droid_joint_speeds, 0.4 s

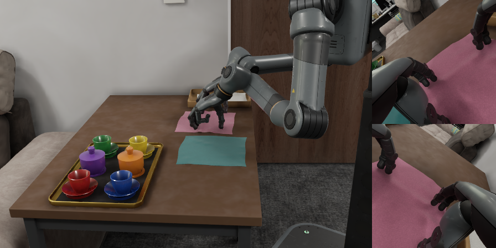R joints 23 25 -56 103 16 -61 39, 497 37 20, -7 9 -99, 87 49 -2, 72, tips 17 2 124, 28 90 125, 6 92 124, -13 40 67. L joints -14 26 -35 122 -17 -74 67, 429 174 19, 3 -10 -99, -92 -40 2, 73, tips 17 -2 123, 28 -91 124, 6 -92 124, -13 -40 67. Torso joints 659. Base. Camera -337 1290 584, 57 -73 -38, -80 -60 -4

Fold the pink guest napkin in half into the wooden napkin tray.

[-0.01, 0.00, -0.01, -0.03, 0.00, 0.03, -0.01, 0.25, 0.000, 0.000, 0.000, 0.000, 0.000, 0.000, 0.000, -0.004, 0.002, 0.000, 0.000, 0.000, 0.00, 0.00, 0.00, -0.04, 0.00, 0.03, 0.01, 0.25, 0.000, 0.000, 0.000, 0.000, 0.000, 0.000, 0.000, 0.003, 0.000, 0.000, 0.000, 0.000, -0.001, 0.000, 0.000, 0.000]
